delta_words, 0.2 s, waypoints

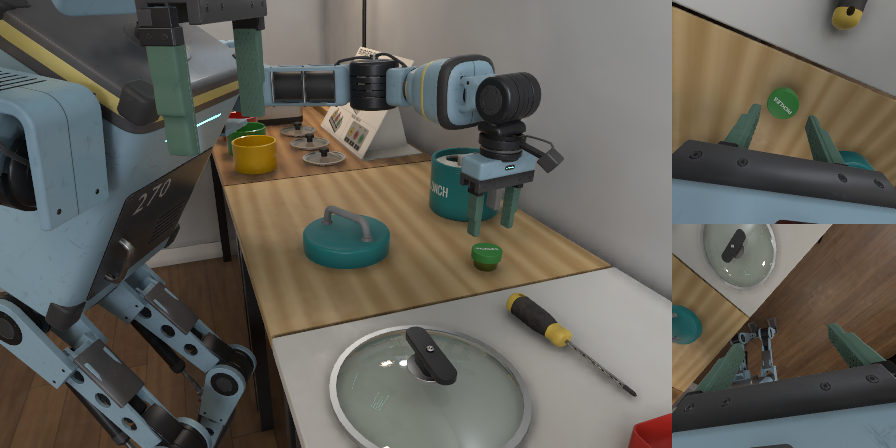R -93 91 395, 0 100 0, -26 0 -97, 110. L 252 356 744, 0 100 1, -91 0 -43, 60. Base. Camera 438, -1 43 90, 100 2 0

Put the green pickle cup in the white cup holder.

R right 0 L down 10 tipaway 0 B500500500
